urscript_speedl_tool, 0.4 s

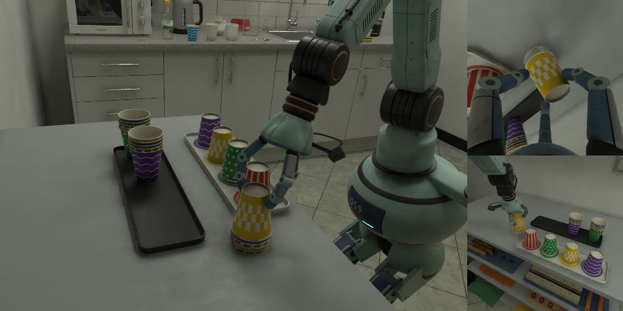R 80 355 574, -31 91 -27, -68 -41 -60, 60, tips 0 -37 146, 33 19 146, -33 19 146. Base. Camera 1306, 3 44 90, 100 -7 0

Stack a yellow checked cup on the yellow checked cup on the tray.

speedl(in_tool([0.001, 0.013, -0.027, 0.00, 0.00, 0.00]), a=5)
rq_move(180)
set_thumb([0.000, 0.004, -0.002])
set_index([-0.007, -0.005, -0.002])
set_middle([0.008, -0.006, -0.002])
set_base([0.000, 0.000, 0.000])
